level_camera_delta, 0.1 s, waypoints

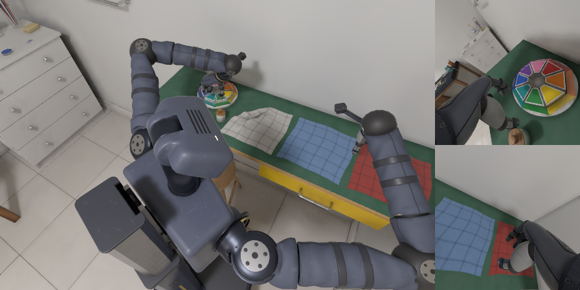R 434 646 466, 0 100 -1, 74 0 67, 25, tips 15 19 125, 15 75 126, 7 44 74, -10 40 66, -21 39 60. L -48 714 825, 0 100 1, 81 1 -59, 61, tips 15 -9 125, 24 -85 126, 6 -84 125, -10 -40 66, -21 -39 59. Base. Camera 1643, -4 80 60, 100 5 0

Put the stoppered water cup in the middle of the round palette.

R500500501499501501501t500500500i500500500m500500499r500500500l500500500 L506500485499517499499t500500500i500500500m500500500r500500500l499500500 B500500501
